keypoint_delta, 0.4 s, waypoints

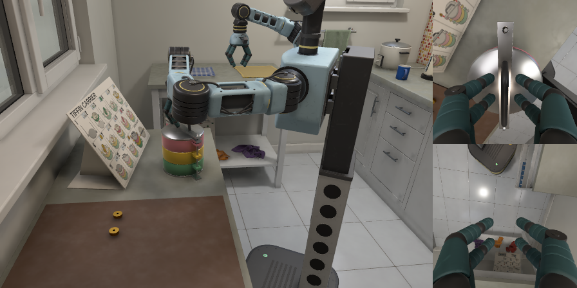R 108 347 1556, 0 100 0, -97 0 -25, 34, tips 19 -25 131, 19 25 131, -19 25 131, -19 -25 131. L -113 454 1107, 0 100 0, 81 0 58, 31, tips 18 24 131, 19 -24 131, -19 -23 131, -19 24 131. Base. Camera 636, 1 44 90, 100 -2 0

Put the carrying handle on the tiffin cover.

R499500500497500498505500502i500499500m500500500r500500500 L501513500503499502495499497t500500500i500500500m500500500r500500500 B500500500
